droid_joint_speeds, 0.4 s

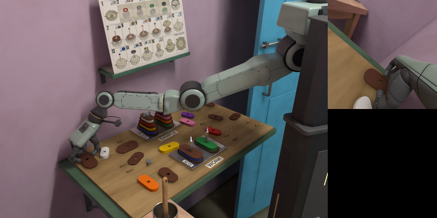R joints -72 60 34 23 -64 -51, 256 788 24, 10 4 -99, -44 90 -1, 28, tips 21 23 131, 22 88 132, 8 52 84, -13 49 75. Torso joints 578. Base. Camera -810 751 777, 85 -24 -46, -28 -96 -2

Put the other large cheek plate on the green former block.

[-0.18, -0.30, 0.80, -0.16, -0.40, 0.37, 0.79, 0.000, 0.003, -0.002, 0.000, 0.000, 0.000, 0.000, 0.000, 0.000, 0.000, 0.000, 0.000, 0.000, 0.000, 0.000, 0.000]
